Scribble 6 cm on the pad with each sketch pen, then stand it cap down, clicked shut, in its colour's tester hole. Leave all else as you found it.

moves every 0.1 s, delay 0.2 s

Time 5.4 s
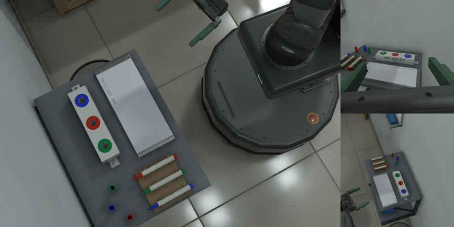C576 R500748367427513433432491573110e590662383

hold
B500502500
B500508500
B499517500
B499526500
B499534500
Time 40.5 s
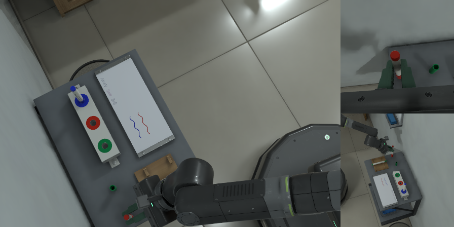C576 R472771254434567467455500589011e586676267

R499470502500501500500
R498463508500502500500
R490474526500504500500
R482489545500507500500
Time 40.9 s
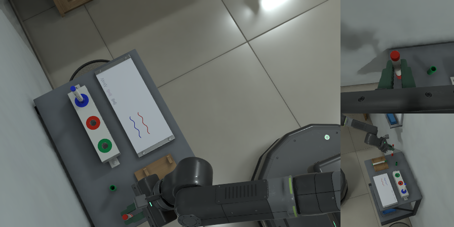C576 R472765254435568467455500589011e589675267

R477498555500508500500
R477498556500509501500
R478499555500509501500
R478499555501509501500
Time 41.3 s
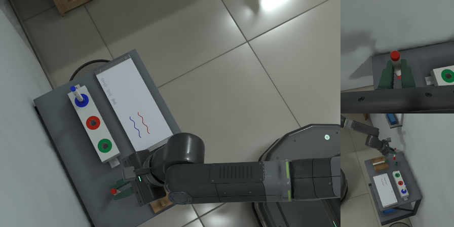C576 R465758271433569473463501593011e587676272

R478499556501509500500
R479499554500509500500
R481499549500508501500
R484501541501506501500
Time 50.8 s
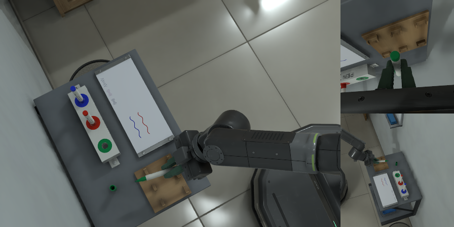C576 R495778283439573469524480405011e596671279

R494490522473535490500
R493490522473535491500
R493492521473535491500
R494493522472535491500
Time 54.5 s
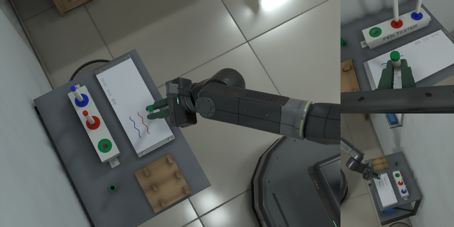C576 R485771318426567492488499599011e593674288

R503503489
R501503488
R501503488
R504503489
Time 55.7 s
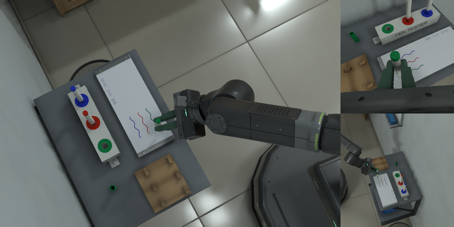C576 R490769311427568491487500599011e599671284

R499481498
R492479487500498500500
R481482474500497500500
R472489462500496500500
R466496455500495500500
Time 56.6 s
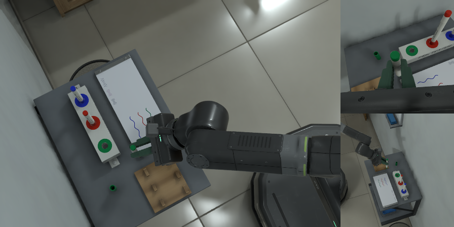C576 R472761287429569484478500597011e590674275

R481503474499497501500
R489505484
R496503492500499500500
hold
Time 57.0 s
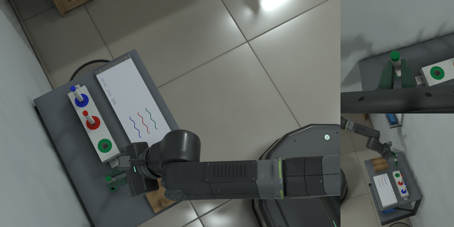C576 R461762274430568480473500596011e584677272

hold
hold
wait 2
R501503500
R501508500
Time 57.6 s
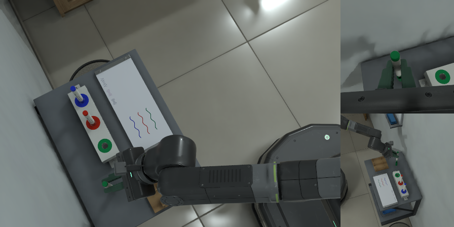C576 R460763272430568479472500596011e583678271

R501513500
R501515500
R501514500
R501512500
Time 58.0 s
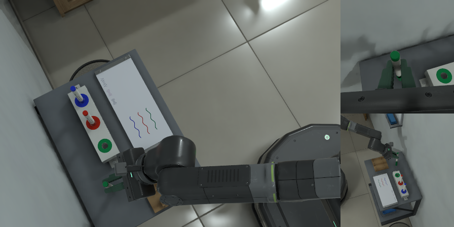C576 R460766272430568479472500596011e581679271

R501509500
R501507500
hold
hold
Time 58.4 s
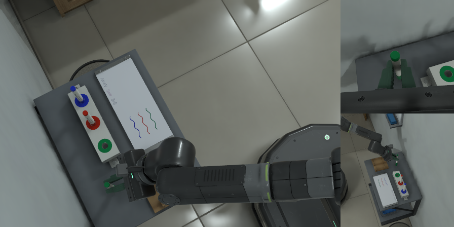C576 R460771272430568479472500596011e579681271

R501506499
hold
R501504499
R501496499
R501485500
R500470503
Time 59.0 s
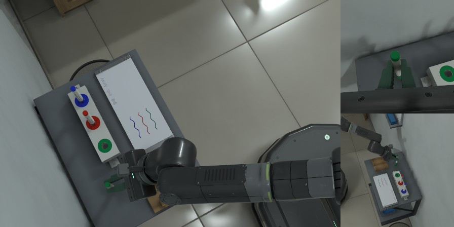C576 R460771272429567479472500596011e579681271

R499463510500501501500
R495473529500505501500
R490489548500508500500
R489499553500508500500
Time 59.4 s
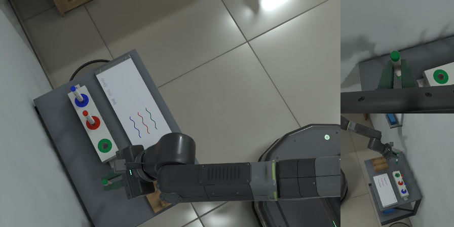C576 R460761274429568480473500596011e583678272

R491501547500507500500
R495504532500505500500
R498509517501503501500
R500506506501502501500
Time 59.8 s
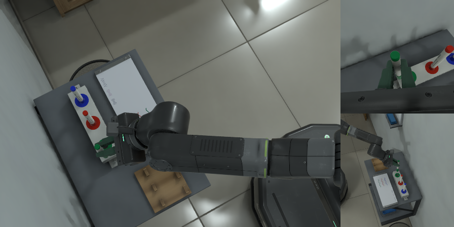C576 R455759295428568487483501599011e579681279

R501501501
hold
hold
R501501500
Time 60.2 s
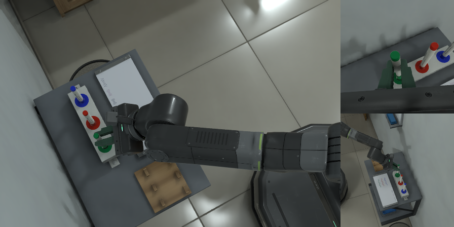C576 R454762300427568490487500599011e577682280

R501502500
R501504500
R501505499
R501508499
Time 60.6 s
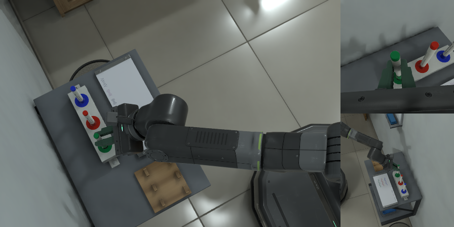C576 R454763300427568490486500599011e577682280

R501511499
R501511500
R502508500
R502504500
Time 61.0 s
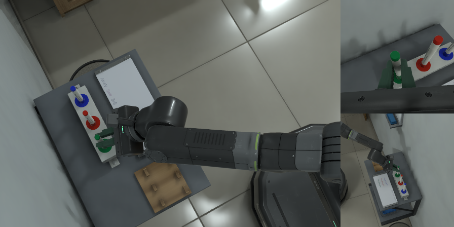C576 R454767300427568490486500599011e576683280

hold
hold
R501499499500500500519
hold
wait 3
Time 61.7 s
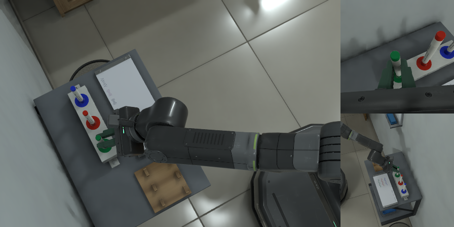C576 R454769300427568490486500599011e575684281

R501499500
R506498501
R515495501
R527489503
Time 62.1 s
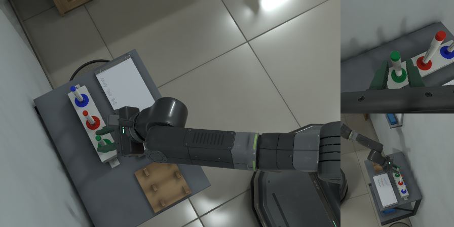C576 R455769300427568490486500599030e575684281

R538482505
R543476505500500500519
R543473504
R536476504500500500536
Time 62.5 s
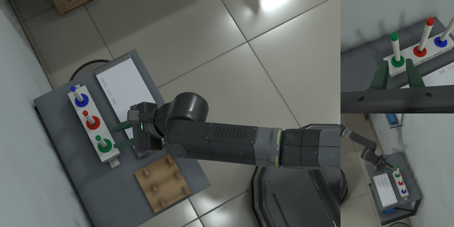C576 R469762302427568490487500599030e589675281

R526482503
R515489501
R506495500
hold
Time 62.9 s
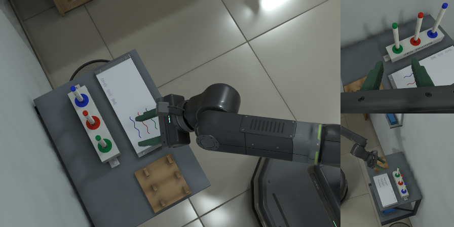C576 R481755303427567490487500599060e599670280

hold
hold
hold
hold
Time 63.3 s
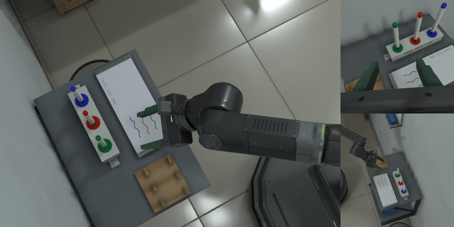C576 R481754304427568490487500599066e601670280

hold
hold
hold
hold
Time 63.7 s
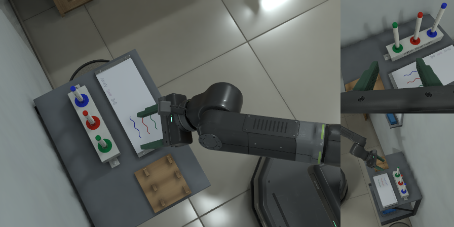C576 R481754304427568490487500599066e601670280

hold
hold
hold
hold
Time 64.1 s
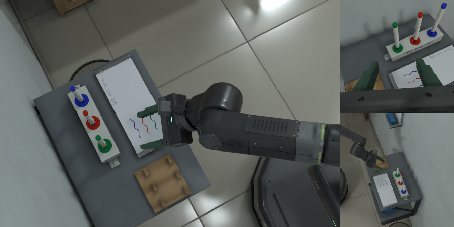C576 R481754304427568490487500599066e601670280

done
